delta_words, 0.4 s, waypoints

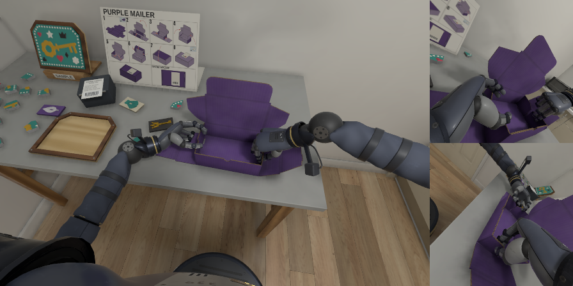R 150 546 337, -1 99 14, -98 -4 22, 0, tips 15 38 124, 23 51 126, 7 50 125, -10 42 56, -22 41 51. L -46 525 399, 96 19 -18, -20 10 -98, 42, tips 16 -19 124, 24 -75 125, 6 -77 126, -10 -40 66, -21 -39 60. Base. Camera 602, 0 81 59, 100 0 0

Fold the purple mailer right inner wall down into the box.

R right 1 down 5 near 1 tipaway 0 open 7t500495500i500506500m499506500r500499500l501499501 L right 1 down 4 away 1 tipnear 1 open 1t499501500i500500500m499500500r500500500l500500500 B500500500
